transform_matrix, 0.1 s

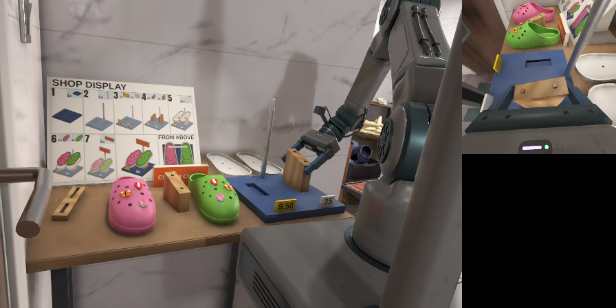R 528 -107 895, -7 77 -64, 100 9 1, 100. Camera -249 420 1159, 89 -36 -27, -35 -93 11
matrix: -0.063 0.996 -0.067 0.528 0.634 0.092 0.768 -0.107 0.771 0.007 -0.637 0.895; gripper: 0.100

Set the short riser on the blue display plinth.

matrix: -0.063 0.996 -0.066 0.527 0.634 0.091 0.768 -0.109 0.771 0.006 -0.637 0.895; gripper: 0.105
